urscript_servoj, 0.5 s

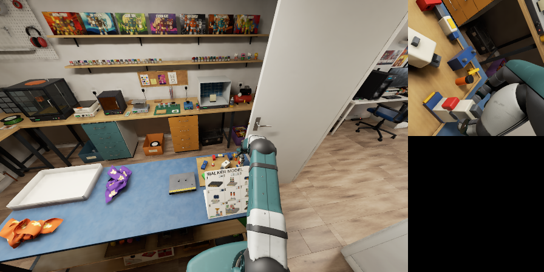R joints 21 63 70 16 -31, 703 -247 906, -15 -27 -95, 98 7 -17, 15, tips 16 25 124, 16 68 125, 6 44 75. Torso joints 743. Base. Head -9 38. Camera 25 160 1708, 78 -12 -62, -15 -99 0
servoj([0.3604, 1.1047, 1.2281, 0.2804, -0.5356])
rq_move(214)
set_thumb([0.016, 0.025, 0.124])
set_index([0.016, 0.068, 0.125])
set_middle([0.006, 0.044, 0.075])
set_torso([0.743])
set_base([0.000, 0.000, 0.0000])
set_head([-0.1540, 0.6637])

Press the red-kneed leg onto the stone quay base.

rq_move(232)
set_thumb([0.015, 0.029, 0.124])
set_index([0.015, 0.062, 0.125])
set_middle([0.006, 0.044, 0.073])
set_base([0.000, 0.000, 0.0001])
